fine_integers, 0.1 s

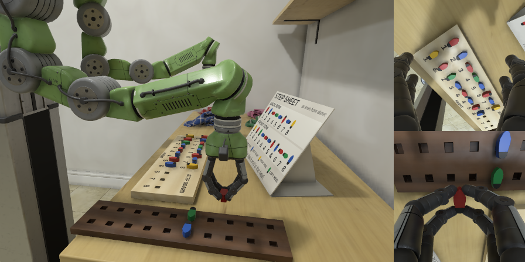R 530 -280 88, 0 0 -100, -98 17 0, 5, tips 18 -10 146, 18 11 146, -18 11 147, -18 -10 146. L 520 311 188, 0 0 -100, 73 -68 0, 126, tips 18 74 147, 18 -74 147, -18 -74 147, -18 74 147. Base. Camera 457 -802 379, 1 96 -27, 100 -1 1
53041,-28025,8787,-20160,24029,-11,509,1845,-1006,14611,1842,1103,14612,-1842,1073,14656,-1842,-1005,14643,52016,31133,18844,28791,12489,-2,12610,1842,7400,14657,1842,-7407,14654,-1842,-7407,14654,-1842,7408,14653,0,0,0

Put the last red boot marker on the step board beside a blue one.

50218,-24102,9123,-20185,24052,54,0,1819,54,14152,1842,-484,13952,-1842,-634,13917,-1842,694,13896,51990,31171,18848,28786,12487,20,12610,1842,7401,14657,1842,-7408,14653,-1842,-7408,14653,-1842,7409,14653,2,-7,-2
